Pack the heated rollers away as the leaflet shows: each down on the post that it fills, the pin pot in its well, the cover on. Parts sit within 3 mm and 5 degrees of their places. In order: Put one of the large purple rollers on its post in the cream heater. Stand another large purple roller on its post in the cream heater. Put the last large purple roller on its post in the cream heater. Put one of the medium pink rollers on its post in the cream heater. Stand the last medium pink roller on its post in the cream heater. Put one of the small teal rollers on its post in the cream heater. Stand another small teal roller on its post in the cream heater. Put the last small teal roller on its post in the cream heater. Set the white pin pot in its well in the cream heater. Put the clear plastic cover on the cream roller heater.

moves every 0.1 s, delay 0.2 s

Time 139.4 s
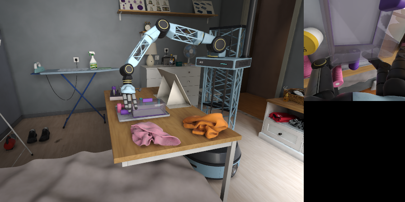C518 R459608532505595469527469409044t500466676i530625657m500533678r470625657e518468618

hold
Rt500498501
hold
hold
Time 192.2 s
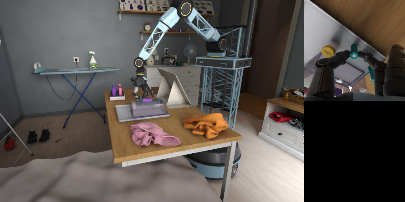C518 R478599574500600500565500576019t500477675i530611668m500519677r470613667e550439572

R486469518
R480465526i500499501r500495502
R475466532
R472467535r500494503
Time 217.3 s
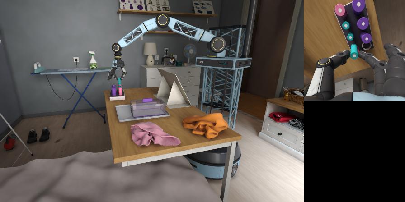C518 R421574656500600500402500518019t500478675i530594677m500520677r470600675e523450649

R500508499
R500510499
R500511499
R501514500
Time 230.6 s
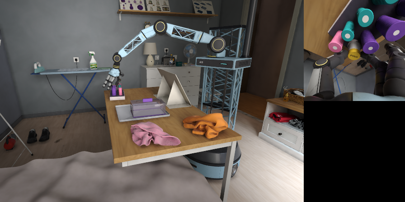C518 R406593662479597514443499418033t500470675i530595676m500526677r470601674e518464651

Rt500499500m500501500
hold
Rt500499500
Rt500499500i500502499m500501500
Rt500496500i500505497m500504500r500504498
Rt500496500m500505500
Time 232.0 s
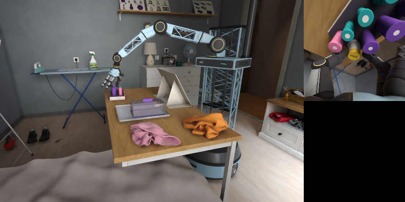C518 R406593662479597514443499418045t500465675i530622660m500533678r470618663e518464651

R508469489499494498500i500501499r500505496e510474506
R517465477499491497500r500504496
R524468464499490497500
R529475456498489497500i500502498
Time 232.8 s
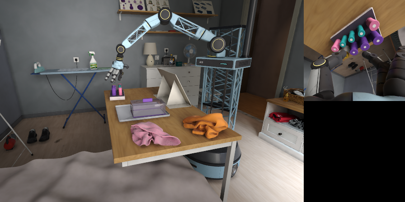C518 R418575645481598508460499409046t500464675i530623659m500533678r470625657e527442649

R532497450499491497500
R533499450499491497500
R533499450499491497500
R533501451499491496500
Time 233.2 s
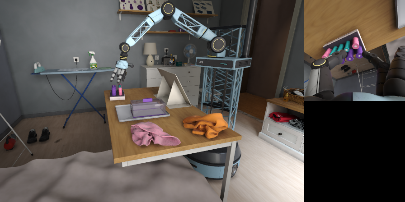C518 R433572623484599504474500403046t500464675i530623659m500533678r470625657e531432642

R533502451499491496500
R533503451500491497500
R532503451500491497500
R532503451500491497500
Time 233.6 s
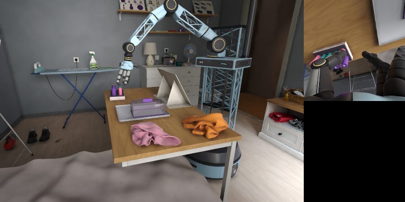C518 R447573604488599501487500401046t500464675i530623659m500533678r470625657e535427635

R532504451499492497500
R532504450499492497500e504497481
R532504450500492497500e503499480
R532506451500491497500
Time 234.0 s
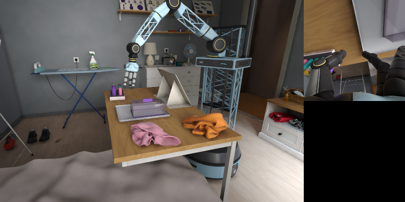C518 R460574584491600500498500400046t500464675i530623659m500533678r470625657e538424625

R532506450500491497500
R533505451500492497500
R533505451500492497500
R533505451500492498500
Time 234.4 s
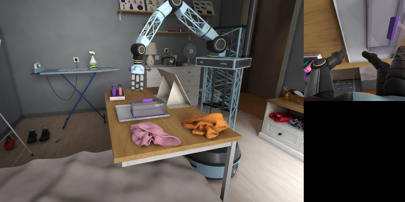C518 R473576565495600500511500401046t500464675i530623659m500533678r470625657e540424617

R530504454500492498500
R527503459500493498500
R521502468500495498500
R515502477500496499500
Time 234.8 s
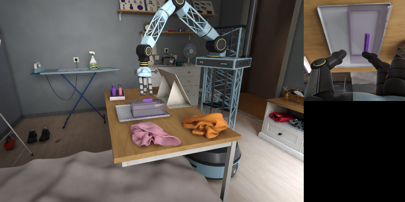C518 R485578548498600500520500402046t500464675i530623659m500533678r470625657e542424606

R509501486500498499500
R504500494
hold
hold
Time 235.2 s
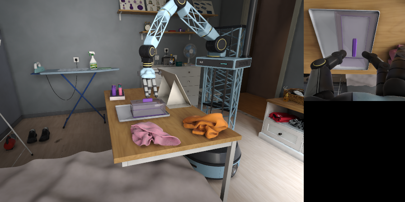C518 R492579538499600500526500403046t500464675i530623659m500533678r470625657e543426600

R501508500t500501501i500502498m500497500
R500517500t500504501m500494500
R500522500t500504500
R499519499t500505500m500494500
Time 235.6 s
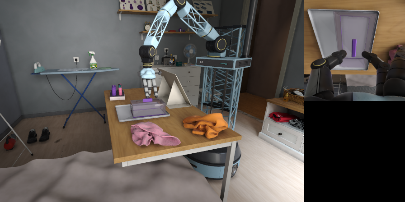C518 R492579538500600500526500403045t500464676i530623659m500533678r470625657e543426600

R500514500t500506500
R500510500
Rt500504499i500502498m500494498r500499501
Rt500502500i500504496m500500499r500500501
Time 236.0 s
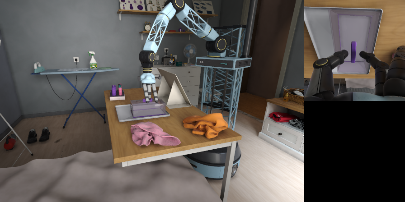C518 R492588537500600500526500403032t500470676i530622660m500525678r470625657e540431597

Ri500504496m500501500
hold
hold
Rt500503500i500503497m500497500
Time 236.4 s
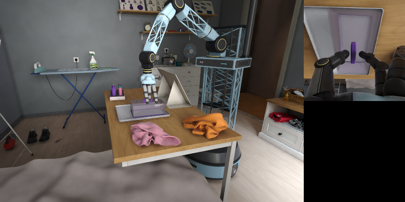C518 R492589538500600500526500403028t500473676i530622660m500524677r470625657e540432597

Rt500507500m500494500r500501499
Rt500510500m500491500
Rt500501500m500498500
Rt500504498i500502498m500493497r500499500
R500500500t500508496i500498501m500488494r500496503
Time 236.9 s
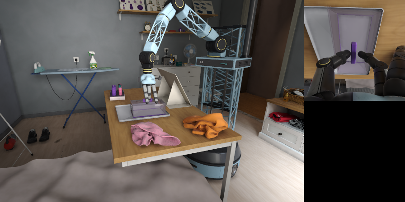C518 R492589538500600500526500403018t500478676i530621661m500519678r470623659e540432597

Rt500515495i500495504m500480492r500493506
Ri500494505r500494505
R500496500i500495503m500483494r500495504
R500490500i500496502r500495503
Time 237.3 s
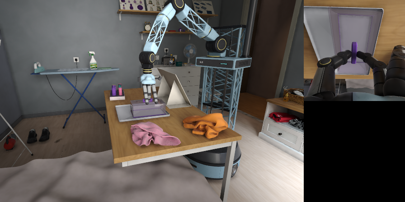C518 R492589538500600500526500403011t500481675i530615665m500515676r470615665e540432597

R498484502500502500500t500512495i500497502r500496503
R496481506500507500500i500492505m500482492
R491479514500513500500
R485478523500517500500i500495503r500501499
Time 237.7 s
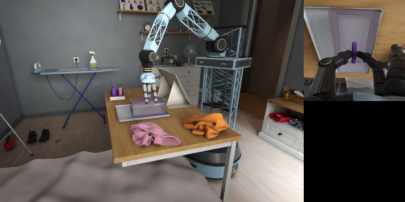C518 R492586538500600500525500403010t500482675i530609669m500515677r470607671e541430598

R479477531500519500500i500497501
R475478536500520499500
R473479540500520499500i500497501
R471479542500520500500i500496502
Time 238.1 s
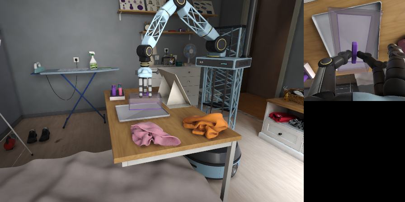C518 R487577546499600500504500400010t500482675i530602673m500515677r470606672e543424603

R470479544500520500500i500495502
R470481545500519500500
R470482545500519500500
R469482546501519500500
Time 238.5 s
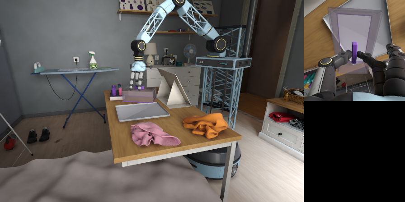C518 R475569562500600500476500403010t500482675i530598675m500515677r470604673e543421611

R469483545501519500500
R468485546500518500500
R469486547500518500500e493505522
R469487547500518500500
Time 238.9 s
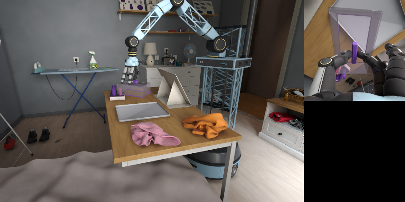C518 R462563580500600500451500413010t500482675i530595676m500515677r470604673e542420619

R468488547500518501500
R468489546500517501500
R468490546500517500500
R468492547500518500500
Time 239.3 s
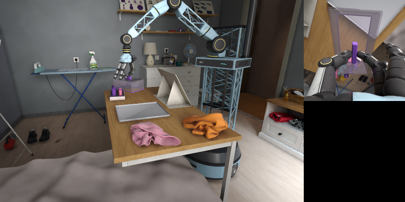C518 R449558598500600500431500428010t500482675i530595676m500515677r470604673e539422627

R468493547500518500500
R469495548501517500500
R468498548501517500500
R468502547500517501500
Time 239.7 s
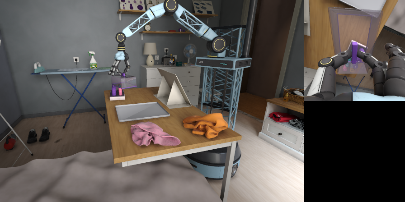C518 R436555617500600499415500447010t500482675i530595676m500515677r470604673e535428633

R470505544500516501500
R474507538500514501500
R479509530501511501500
R486509520500507501500
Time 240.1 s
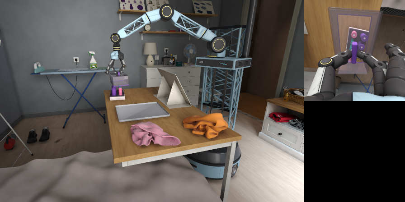C518 R423555635500600499405500468010t500482675i530595676m500515677r470604673e528438639

R493506511500504501500
R497501505
hold
hold
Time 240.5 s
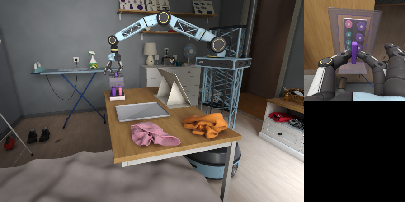C518 R416559644500600499402500479010t500482675i530595676m500515677r470604673e524447643

R501499500
hold
hold
R501505500500501502500
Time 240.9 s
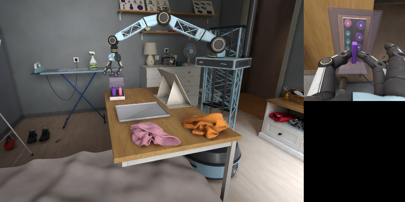C518 R416559645500600500402499480010t500482675i530595676m500515677r470604673e524447643

R502513500500501503500
R502524500
R500531500
R500533500
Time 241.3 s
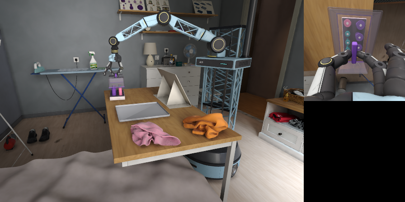C518 R416562645498600500402498480010t500482675i530595676m500515677r470604673e524446643

R500529500500500501500
R501521500
R500515500
R500510500
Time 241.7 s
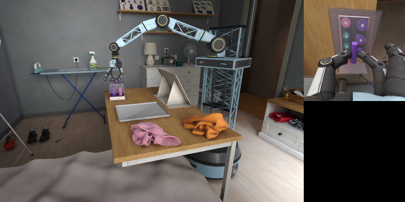C518 R416574645497600500402497480010t500482675i530595676m500515677r470603673e521452643

R500508500
R500505500
R500505500
hold
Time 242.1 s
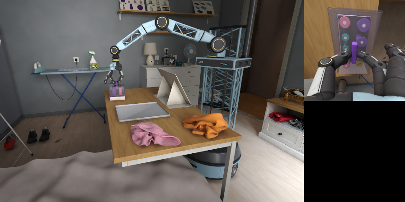C518 R416580645496600500402496480010t500482675i530595676m500515677r470604673e520455643

R501500500
hold
hold
hold
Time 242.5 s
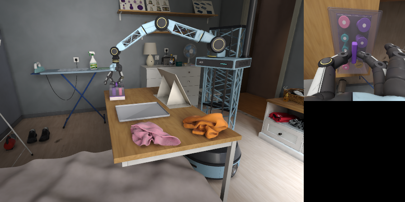C518 R416582645496600500402496480010t500482675i530595676m500515677r470604673e520456643

R500500500t500505498m500490496r500502499
Rt500499500m500499500r500501500
Rm500501500
hold
Rt500500499m500501500r500499501
